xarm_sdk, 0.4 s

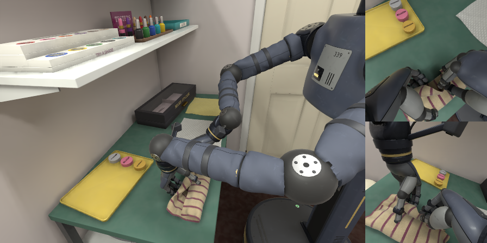R 545 112 530, 12 33 -94, 97 -25 3, 0, tips 15 42 125, 23 50 126, 4 47 126, -13 47 121, -27 49 110. L 561 159 510, -65 -7 -76, -73 36 58, 68, tips 15 -5 124, 21 -88 125, 4 -88 125, -13 -88 121, -27 -89 109. Base. Camera 524 623 1021, 8 -86 -50, -100 -6 -6
right.set_servo_cartesian([545.3, 112.3, 530.4, 177.9, -20.2, 76.3])
right.set_gripper_position(0)
right.move_thumb(15.3, 41.5, 124.5)
right.move_index(23.3, 49.9, 125.6)
right.move_middle(3.7, 47.3, 125.5)
right.move_ring(-12.6, 47.4, 121.1)
right.move_little(-27.1, 49.2, 109.5)
left.set_servo_cartesian([561.4, 158.8, 510.2, 142.5, -16.8, -104.1])
left.set_gripper_position(602)
left.move_thumb(15.0, -5.0, 124.2)
left.move_index(20.8, -88.3, 125.1)
left.move_middle(4.3, -87.7, 124.9)
left.move_ring(-12.9, -88.5, 121.3)
left.move_little(-27.3, -88.7, 109.3)
base.move(0.0, 0.0, 0.0)

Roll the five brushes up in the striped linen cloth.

right.move_thumb(17.1, 62.1, 115.5)
right.move_index(19.8, 37.0, 119.9)
right.move_middle(4.6, 41.1, 122.2)
right.move_ring(-12.6, 47.3, 121.1)
right.move_little(-27.0, 49.2, 109.5)
left.set_servo_cartesian([553.2, 162.5, 518.7, 142.4, -17.0, -104.0])
left.move_thumb(15.1, -5.4, 124.2)
left.move_index(20.8, -88.6, 125.1)
left.move_middle(4.3, -87.9, 124.9)
left.move_ring(-12.8, -88.7, 121.3)
left.move_little(-27.6, -90.1, 109.2)
